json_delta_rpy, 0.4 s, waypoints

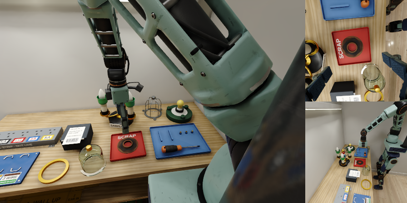R 426 241 174, 0 0 -100, -98 -20 0, 132. Base. Camera -87 187 580, 85 -13 -51, -14 -99 2

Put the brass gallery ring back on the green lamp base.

{"arm": {"position": {"x": -59.8, "y": 118.2, "z": 0.1}, "rotation": {"roll": 0.1, "pitch": 0.4, "yaw": 28.3}}}
